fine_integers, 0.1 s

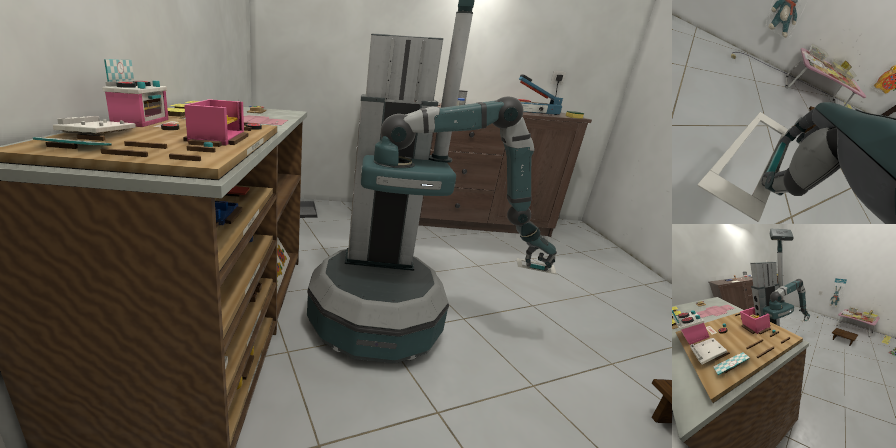R 40 578 370, -20 6 -98, 28 96 0, 29, tips 15 17 124, 15 76 125, 6 45 63. Base. Camera 1357 -103 1012, -92 -6 -39, -9 99 6
3973,57801,36997,-4137,-28999,-484,2880,1459,1666,12398,1534,7604,12511,631,4488,6254,0,0,0

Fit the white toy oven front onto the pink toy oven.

3941,57717,38975,-4137,-28997,-486,1328,1550,3258,12108,1735,5934,12212,634,4493,6248,-8,0,-1
